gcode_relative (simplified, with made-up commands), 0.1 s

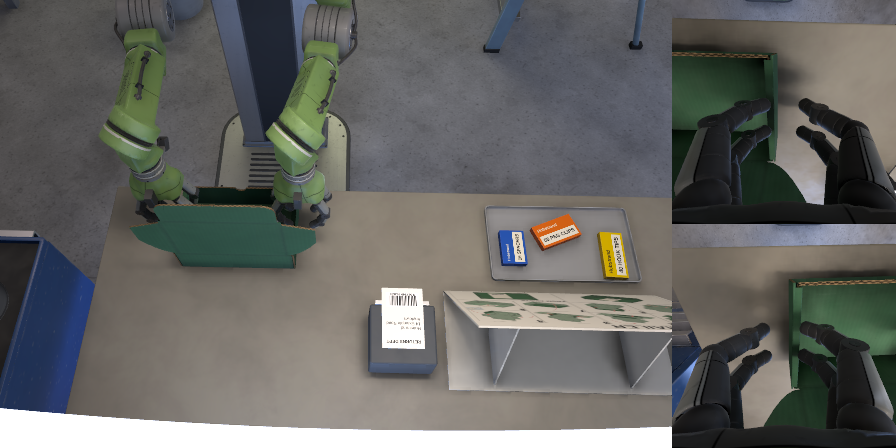R 550 -131 895, 5 3 -100, 0 100 3, 32, tips 18 -23 147, 18 25 147, -18 24 147, -18 -23 146. L 552 126 900, 4 -2 -100, 0 100 -2, 30, tips 19 23 147, 18 -23 145, -18 -23 146, -18 24 147. Base. Camera 1077 210 1898, -45 -1 -89, -2 100 0

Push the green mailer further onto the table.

T1 G91 G1 X-0.3 Y-0.7 Z-2.0 A-0.3 B0.3 C-0.5 S31.3
T2 G91 G1 X1.0 Y0.1 Z-2.1 A0.0 B0.0 C0.0 S31.6
